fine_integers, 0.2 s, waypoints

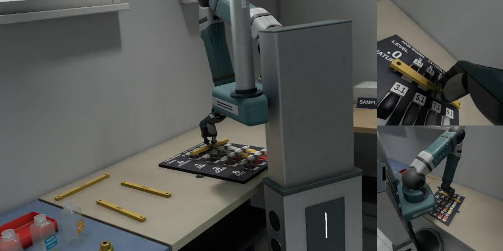R 408 112 47, 3 -3 -100, 95 32 2, 5, tips 15 32 125, 16 59 126, 7 44 67. Base. Camera -1137 708 582, 92 -31 -26, -34 -93 -11
40777,11196,4712,18038,25165,-86,471,1517,3178,12481,1557,5942,12565,665,4356,6726,0,0,0

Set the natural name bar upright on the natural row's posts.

40762,11144,4432,18057,25198,-122,0,1499,3628,12349,1604,5426,12410,660,4364,6651,-3,0,3
